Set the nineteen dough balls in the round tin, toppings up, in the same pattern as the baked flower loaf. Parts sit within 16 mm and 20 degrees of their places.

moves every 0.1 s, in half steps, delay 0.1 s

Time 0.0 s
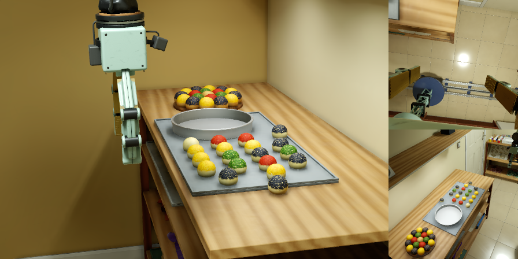C516 R463595548500600500519500402176e397414568

hold
B500503500
B500510500
B500521500
B500532500
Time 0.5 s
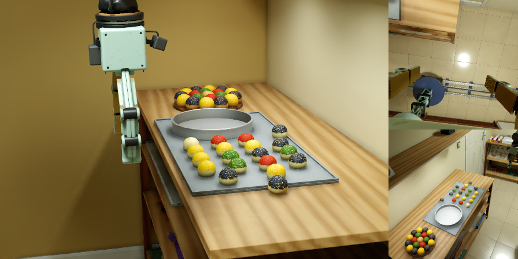C516 R462595551500600500519500402176e397414569

B500541500
B500548500
B500554500
B500558500
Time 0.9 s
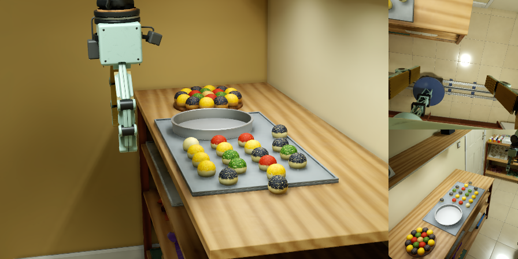C516 R460595566500600500519500402176e394414586

B500561499
B500562499
B500561500
B500559500
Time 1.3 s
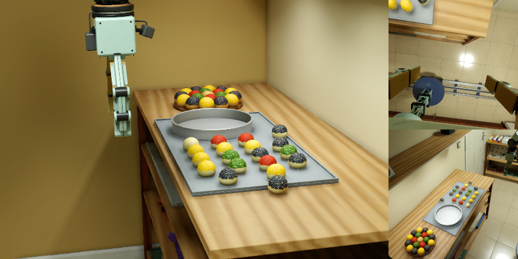C516 R454595596500600500519500402176e389414612

B500555500
B500548500
B500541500
B500532500
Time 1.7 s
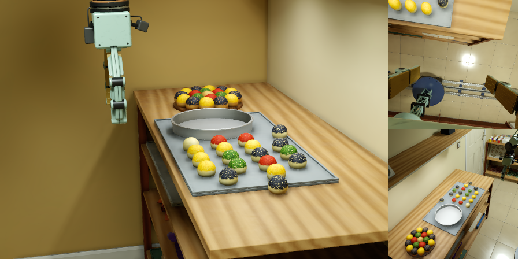C516 R450595616500600500519500402176e384414636

B500522500
B500512500
hold
hold
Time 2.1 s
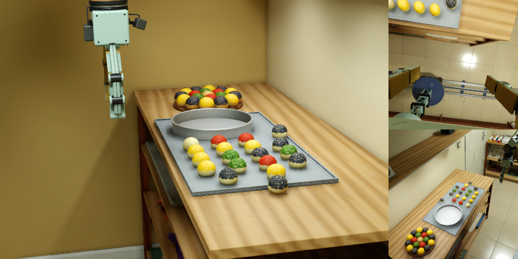C516 R448595627500600499519499402176e382414647

hold
hold
hold
R510508504500506500460
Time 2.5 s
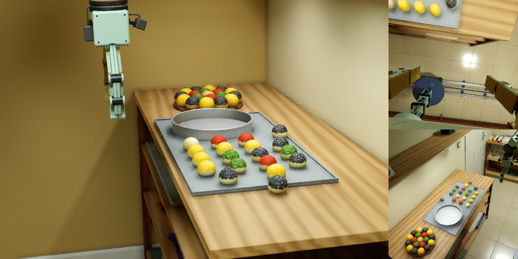C516 R448595626500600500519500402176e383414646

R523516508500514500460
R538526513500520500460
R546530518500526500460
R557534522500530500460
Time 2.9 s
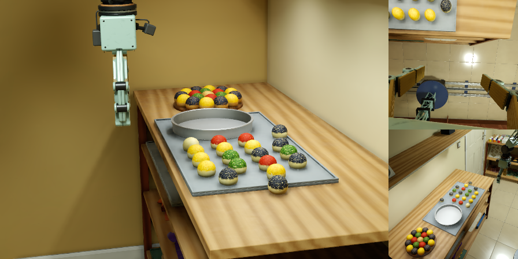C516 R454599629500600500507500400150e387417647

R564536524499534498460
R565538523499534498460
R566536525501534497460
R566536525500534496460
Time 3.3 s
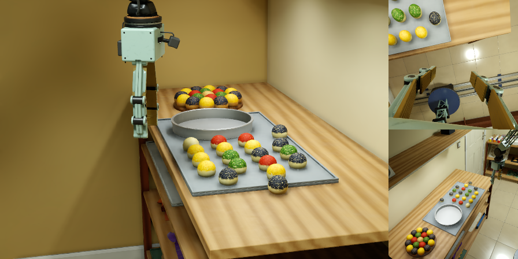C516 R468607634498600500481499402095e399427649

R566534525500536496500
R568534524500536496500
R568534524500534496500
R566532525500534496500
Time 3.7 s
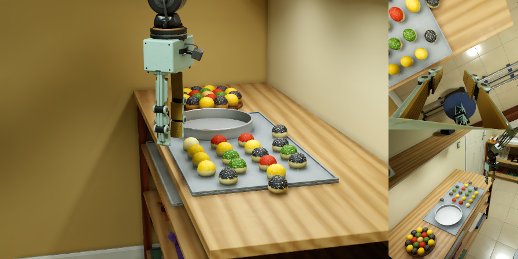C516 R483615639499600500455499411063e410437652

R566532525500536496500
R569534526499536496500
R569534526499534498500
R566536525500534496500
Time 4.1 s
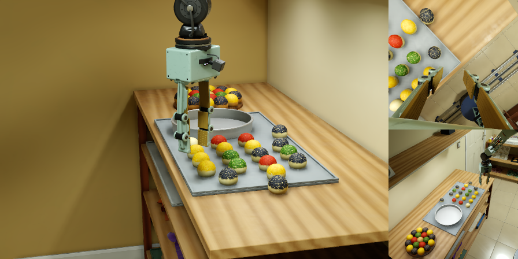C516 R497622645498600499432498427062e420448656

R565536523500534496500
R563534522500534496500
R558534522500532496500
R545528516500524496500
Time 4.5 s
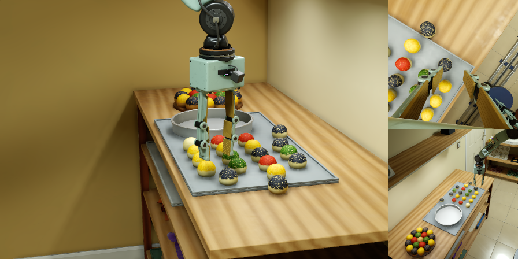C516 R511630650498600500415498447063e429460659

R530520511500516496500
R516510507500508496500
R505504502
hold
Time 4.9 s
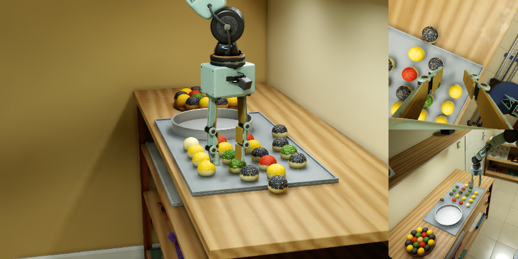C516 R517634653499600500410499456063e433467661

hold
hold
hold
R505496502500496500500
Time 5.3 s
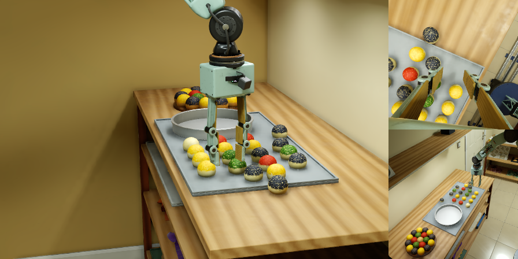C516 R517633653500600500410500456063e433467660

R514492503500490500500
R525488507500482500500
R532488509500476500500
R537492511500472500500
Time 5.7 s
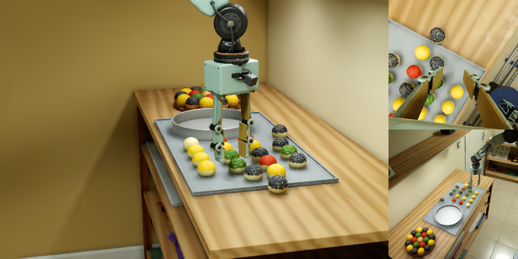C516 R521631654500600500415500447063e433468661

R541496511500470500500
R543504511499470498500
R539512512501472497500
R527514508501478497500
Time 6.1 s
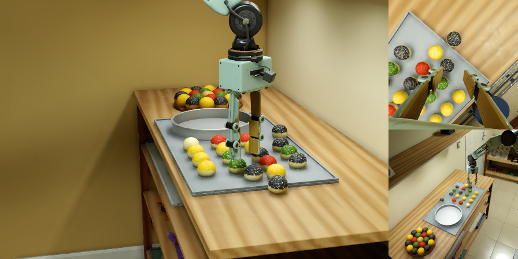C516 R530631656499600500429499429063e437474663

R517514506499484498500
R508508503499492498500
hold
hold
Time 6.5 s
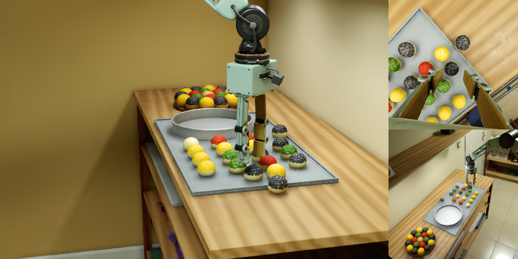C516 R533634657499600500437499423063e439479664

hold
R508506503
R513514506
R509532505
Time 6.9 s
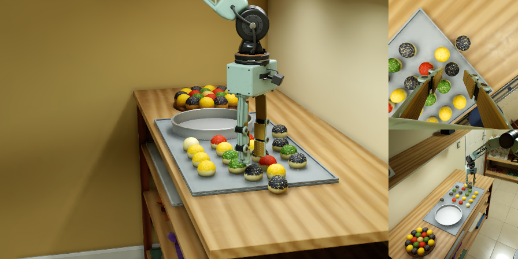C516 R534634658500600500436500423063e439479664

R503546501
R501548497
R499540498
R498526501
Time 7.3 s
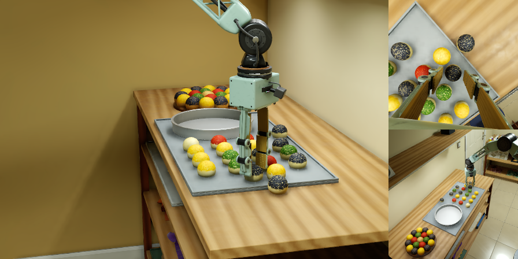C516 R535644658499600500436499423063e442486664

R501514502501500497482
R500508500
hold
hold
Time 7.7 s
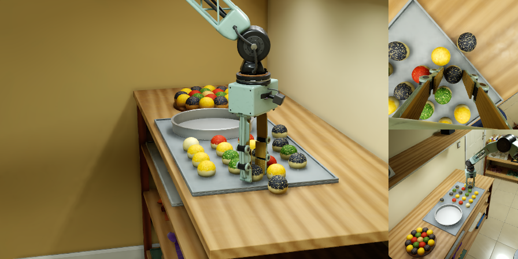C516 R535647658500600500436500423052e443488664

hold
hold
hold
hold
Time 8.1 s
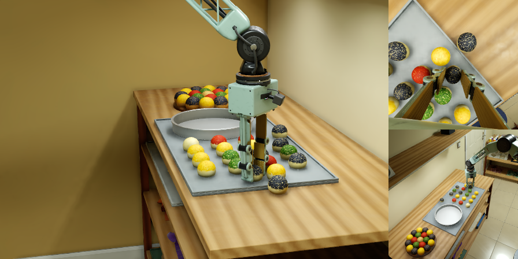C516 R535647658500600500436501423045e443488664

hold
R500500500500500500497
R500490500500500500496
R500472500500500500509
R500450504
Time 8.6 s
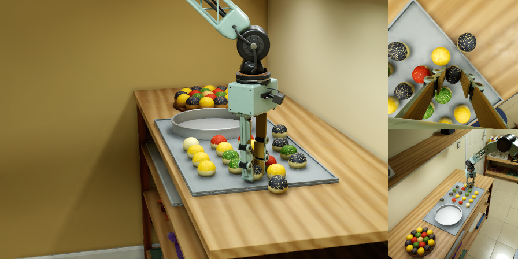C516 R535645658501600500436501423043e443487664

R497434514
R490442541499502503500
R481462577499506503500
R477484602499510503500
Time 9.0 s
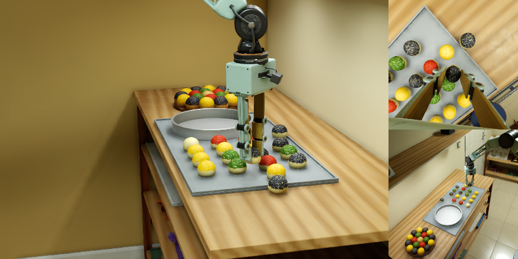C516 R533633664501600500435501424044e439478666

R475488609501510502500
R473490608501508502500
R474492607501508502500
R475492609501508502500
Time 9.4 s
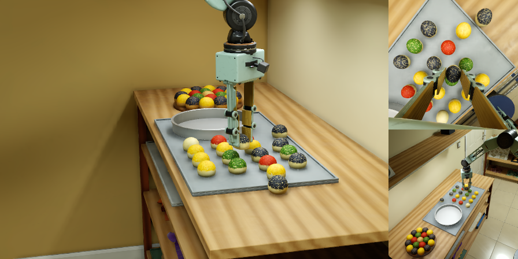C516 R528631688501600499430500428044e436472681

R474494607503508501500
R474496607503510501500
R474496607503510501500
R474496607503508501500
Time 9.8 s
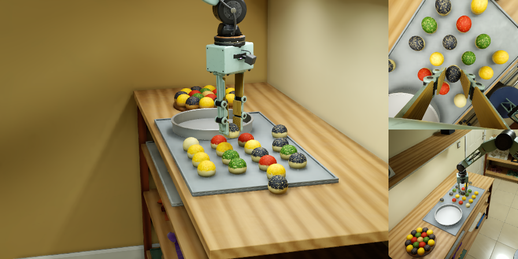C516 R523630709501600499426500433044e433469696

R474496607503508501500
R476496607501508502500
R476496607501508502500
R474498607502508499500
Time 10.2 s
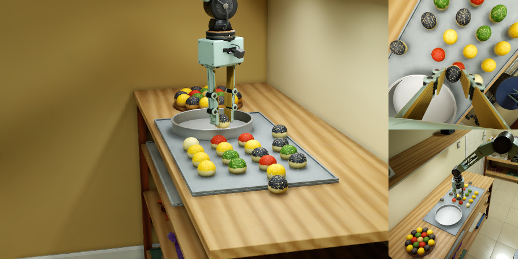C516 R516629736500600499421499439044e429468710

R473498608502510499500
R474498607503510501500
R476500607503508501500
R476502607502508499500
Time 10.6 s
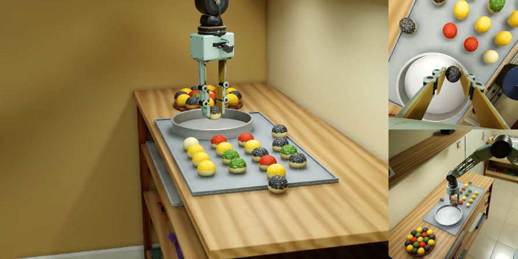C516 R511628757500600499417500444044e425469725

R474502607502508499500
R474502607503508501500
R474504607503508501500
R475506605502508499500
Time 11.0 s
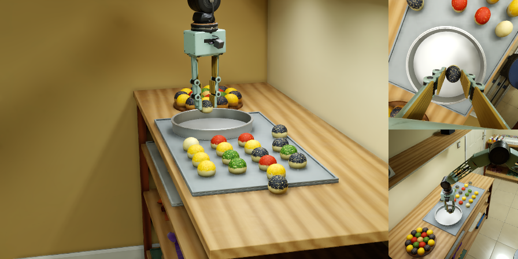C516 R505629783500600499413499450044e421473739

R476508600502508499500
R481508585504508499500
R486508566504506499500
R490506539
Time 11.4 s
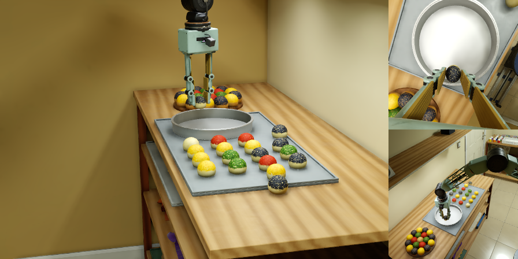C516 R500630802500600499411499455044e417479752

hold
hold
R501498497503500501500
hold
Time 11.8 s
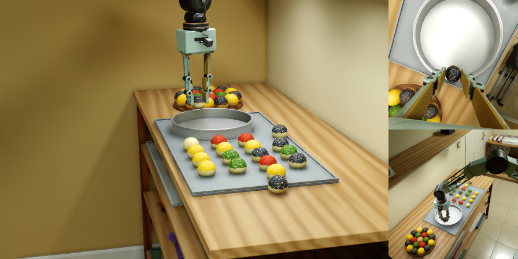C516 R499631807501600499410500456044e416481754

hold
hold
R501522502
R499546503
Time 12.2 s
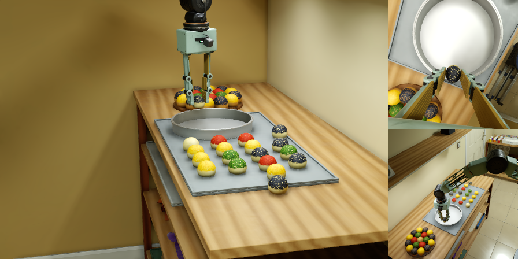C516 R499631807500600500410500456044e417481754

R499558503
R500548500
R500532500
R500518500502500499508
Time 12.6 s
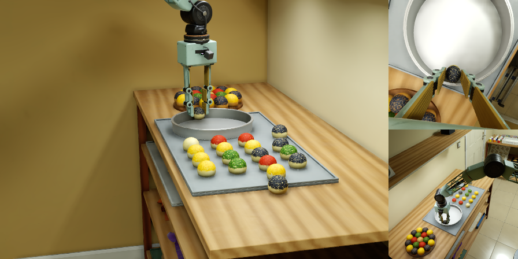C516 R499642807500600500410499456044e419488756

R500506500
hold
R500502500
hold
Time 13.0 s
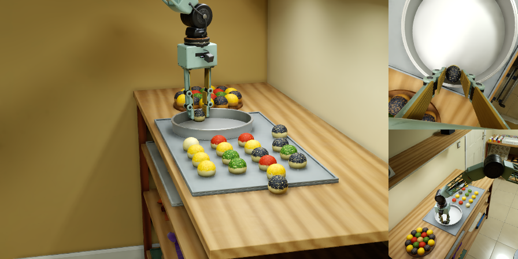C516 R499644807500600500410500456045e420489756

hold
hold
hold
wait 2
R500482500
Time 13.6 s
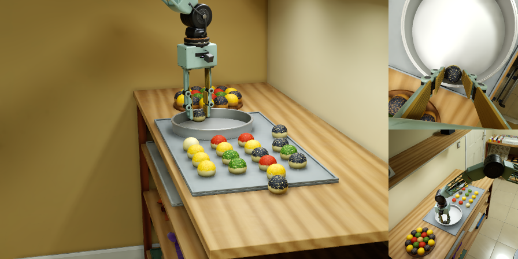C516 R499644807500600500410500456053e419489756

R501462497
R504450479
R512454456500502500510
R523470428503504501500
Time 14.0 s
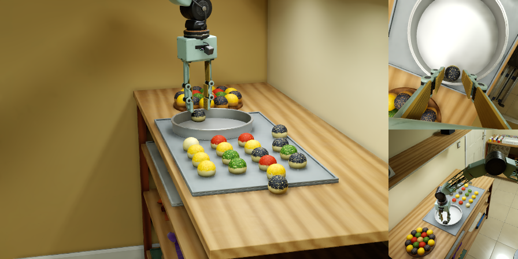C516 R500636804501600500410501457053e418484754

R527482407503504503500
R531490395503504503500
R531492395503504503500
R530492397503504503500
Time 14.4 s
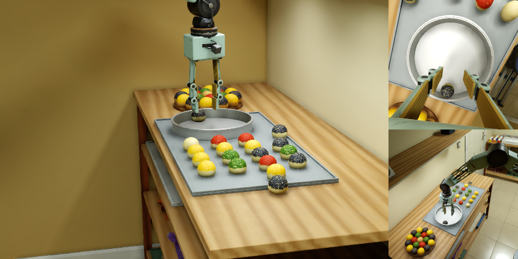C516 R506632784500600503409501459063e422476741

R530496397503502503500
R530496397503502501500
R531494395503504501500
R532496397503504501500
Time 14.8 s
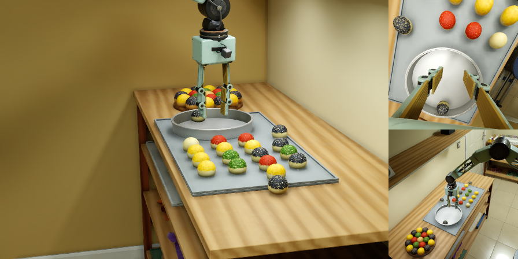C516 R512631764499600507408501461063e427473725

R529498396501504502500
R529498396501504502500
R530496397503504501500
R532498397503504501500
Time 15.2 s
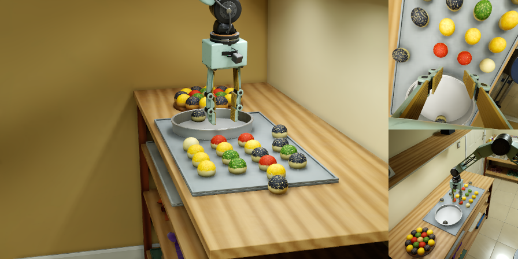C516 R518630741498600509407501464063e432472710

R532498397503504501500
R530500397503504501500
R529500396502504499500
R529500396502504499500
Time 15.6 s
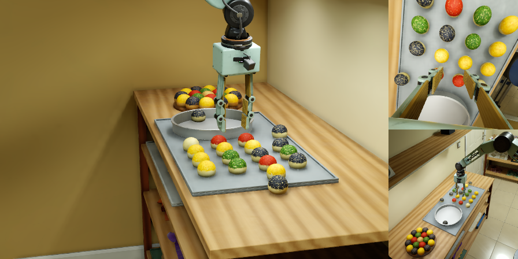C516 R525630718497599513406501467063e436474694

R530500397503504501500
R532502397503504501500
R531502395503504501500
R529502396502504499500
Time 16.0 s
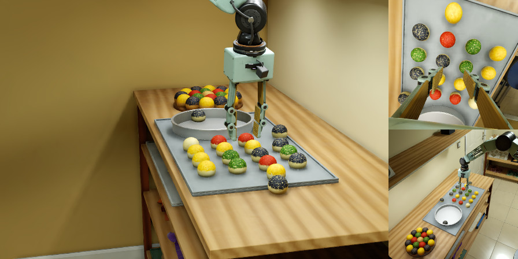C516 R533630692496599516405501470063e439478679

R530502397502504499500
R530504397502504499500
R532504397502504499500
R531506395503504501500
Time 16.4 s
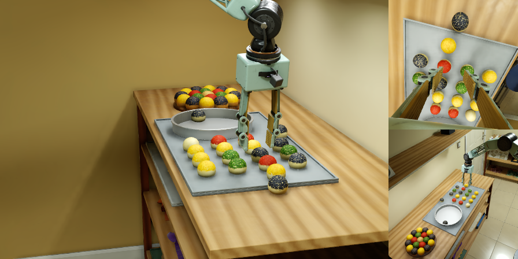C516 R540630669496598518404501473063e442485664

R532506397503504501500
R529508402502504499500
R526508410503504497500
R521510429
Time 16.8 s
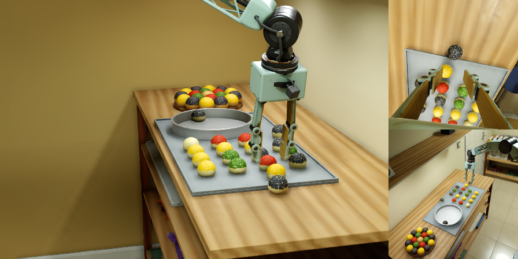C516 R546631647495598521403501475063e445498649

R516510448500502500500
R509506475
hold
hold
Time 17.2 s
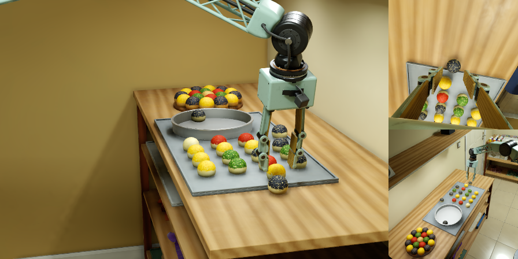C516 R549633638495597523403500476063e446507641

hold
R501530502499500498500
R501556502
R501566502
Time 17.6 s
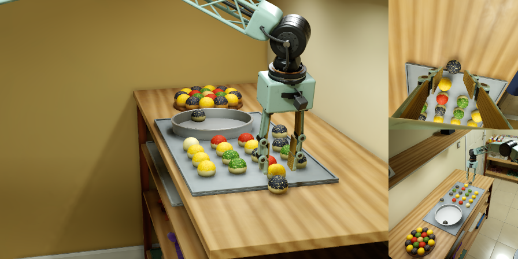C516 R549635638496597522403501476063e446507641

R500552500
R500534500
R500522500500500500482
R500510500
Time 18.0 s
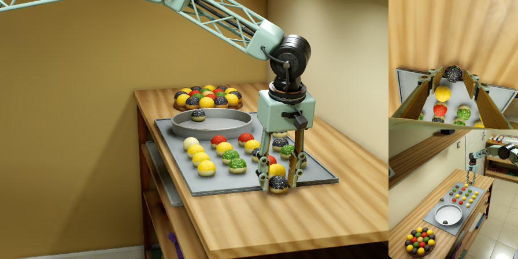C516 R549647638496597522403501476063e448515641

R500504500
hold
hold
hold
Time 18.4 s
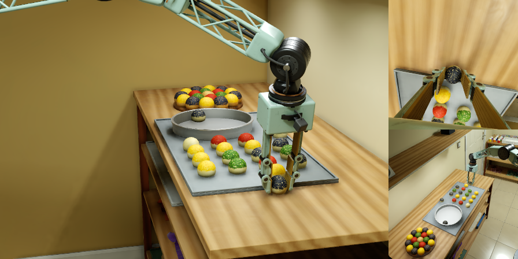C516 R549648638496597522403501476046e448516641

R500500500499500498497
hold
R500500500500500500496
R502502499501500502510
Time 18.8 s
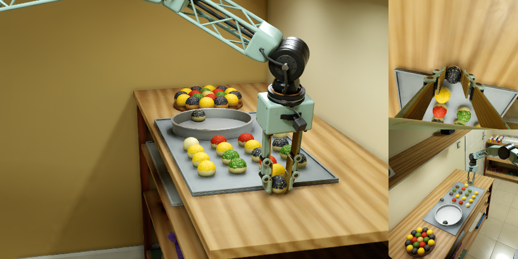C516 R549648638496597522403502476043e448515641

hold
R500500500
hold
R500500500499500498491
